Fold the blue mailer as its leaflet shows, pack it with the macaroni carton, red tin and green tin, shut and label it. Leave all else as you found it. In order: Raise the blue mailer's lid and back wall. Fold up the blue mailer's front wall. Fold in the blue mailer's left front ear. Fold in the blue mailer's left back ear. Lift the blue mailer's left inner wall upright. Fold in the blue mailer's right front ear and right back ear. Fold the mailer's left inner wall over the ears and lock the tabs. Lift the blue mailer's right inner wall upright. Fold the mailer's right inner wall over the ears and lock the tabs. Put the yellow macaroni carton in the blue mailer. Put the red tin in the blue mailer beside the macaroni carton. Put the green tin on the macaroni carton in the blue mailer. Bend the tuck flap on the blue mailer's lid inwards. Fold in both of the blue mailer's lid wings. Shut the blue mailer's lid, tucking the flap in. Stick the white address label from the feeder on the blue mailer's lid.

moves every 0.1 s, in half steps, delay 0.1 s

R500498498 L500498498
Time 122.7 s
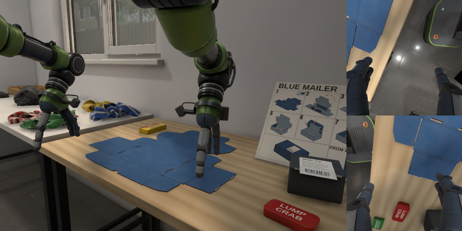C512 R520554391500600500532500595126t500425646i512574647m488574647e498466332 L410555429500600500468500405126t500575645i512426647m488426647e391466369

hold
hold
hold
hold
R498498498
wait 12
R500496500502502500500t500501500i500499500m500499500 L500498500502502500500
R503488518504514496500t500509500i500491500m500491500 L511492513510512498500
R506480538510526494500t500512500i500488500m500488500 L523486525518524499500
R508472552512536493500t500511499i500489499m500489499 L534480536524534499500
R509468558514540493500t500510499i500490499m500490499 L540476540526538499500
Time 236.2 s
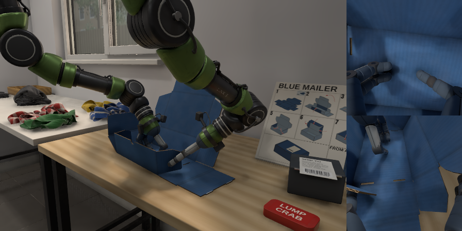C512 R515568436462570561576486563126t500399628i512603628m488602629e493478372 L482578458513598516569502428045t500531629i512469631m488469630e391488428

R443506465 Lt500513505
R440510465t500499499
R439514477496506506500m500495504
R450512500498520506500m500495504
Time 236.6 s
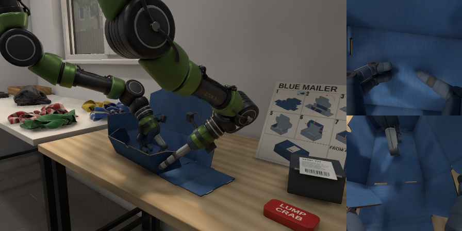C512 R509568432461570560574485565126t500399628i512603628m488606625e482483365 L482578458514598516569502428045t500531629i512469631m488469630e391488428

R465506514498524504500t500498498
Rt500498498m500498501
R492502508498510502500m500499501 Lm500497503
Rt500497498i500499501 Lt500514506
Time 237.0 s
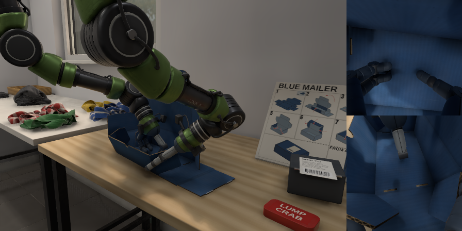C512 R501570431466570563580487558126t500398627i512603628m488601630e475487360 L481578458514598516569502428045t500531629i512469631m488469630e391488428

Rm500501499
Ri500498501
R496502506500504502500t500501501 Lt500515505
Rt500502502i500498501m500502499
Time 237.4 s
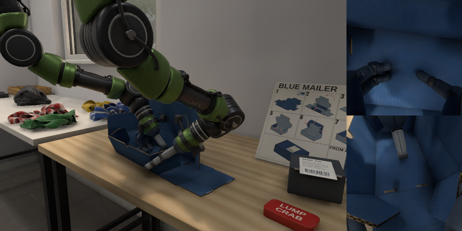C512 R501570431466570563581487558126t500394624i512603628m488600630e475487360 L482578458514598516569502428045t500531630i512469631m488469631e391488428

Rt500503502 Lt500515505
Rt500506504i500499500m500497502
R498500504t500515510m500487508 Lt500516505
R500498506t500501500i500501500
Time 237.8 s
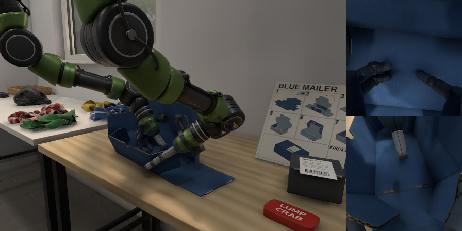C512 R501570431466569563581487558126t500397627i512600630m488601630e475486360 L482578458514598516569502428045t500531630i512469631m488469631e391488428

R504498506498506502500t500495497i500502499m500489507
R506496506t500502502i500494504m500502499
R508496504498506500500t500508505i500491506m500506496 Lt500516505
R508494504498504500500t500510506i500495503
